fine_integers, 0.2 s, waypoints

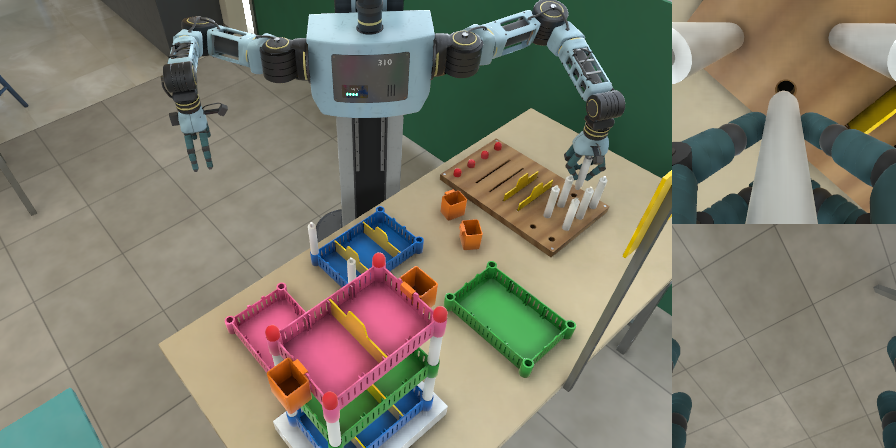R 231 -449 201, 0 0 -100, 98 22 0, 112, tips 19 -66 131, 19 66 131, -19 66 131, -19 -66 131. L 210 573 73, -2 0 -100, -9 -100 0, 14, tips 19 15 131, 19 -16 131, -19 -6 127, -19 7 127. Base. Camera 1372 -21 1144, -67 -5 -74, -2 100 -5
23129,-44899,20140,19662,24483,9,11170,1857,-6587,13115,1857,6571,13121,-1857,6572,13120,-1857,-6573,13120,21046,57306,7344,-31381,1424,382,1426,1853,1464,13109,1857,-1582,13105,-1857,-567,12724,-1857,667,12718,0,0,0

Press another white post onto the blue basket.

23131,-44914,20130,19668,24494,26,11170,1857,-6583,13116,1857,6567,13123,-1857,6567,13123,-1857,-6567,13123,21700,55972,14478,-31327,2255,380,0,1855,253,12646,1857,91,12368,-1857,34,12456,-1857,163,12464,4,-2,-1
